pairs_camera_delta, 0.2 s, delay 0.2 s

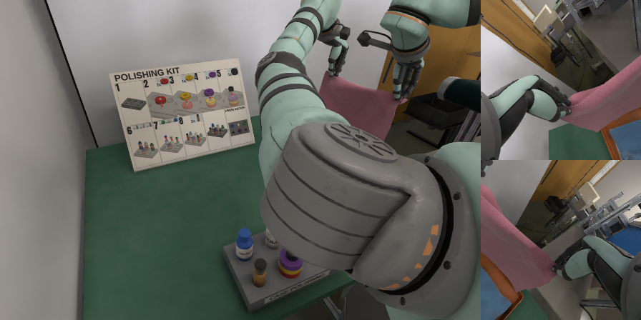R 372 -152 650, 0 81 58, 82 -33 47, 0, tips 13 35 103, 14 46 105, 4 44 104. L 266 -249 786, 0 82 58, -74 39 -54, 0, tips 13 -30 104, 20 -41 105, 4 -42 104. Base. Camera 532, 0 -82 -58

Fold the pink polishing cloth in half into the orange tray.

R: position x=-20 y=+16 z=-17 rotation rx=+0.0 ry=+4.0 rz=+2.7 thumb thumb_x=+2 thumb_y=+15 thumb_z=-6 index index_x=+2 index_y=-14 index_z=-6 middle middle_x=+0 middle_y=-4 middle_z=-2 | L: position x=-6 y=+11 z=-10 rotation rx=+0.0 ry=+3.8 rz=+2.7 thumb thumb_x=+2 thumb_y=-18 thumb_z=-8 index index_x=-4 index_y=+12 index_z=-6 middle middle_x=+0 middle_y=+3 middle_z=-2 | base forward=+0 left=+0 turn_left=+0.0
